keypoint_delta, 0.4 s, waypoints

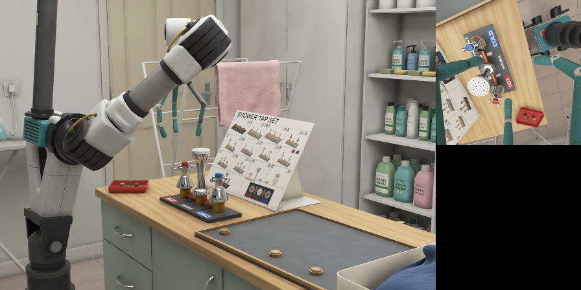R -116 290 1789, 0 100 0, -96 0 26, 100, tips 0 -56 200, 49 28 199, -49 28 199. Base. Camera 1430, 0 18 98, 100 1 0

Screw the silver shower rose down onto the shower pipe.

done
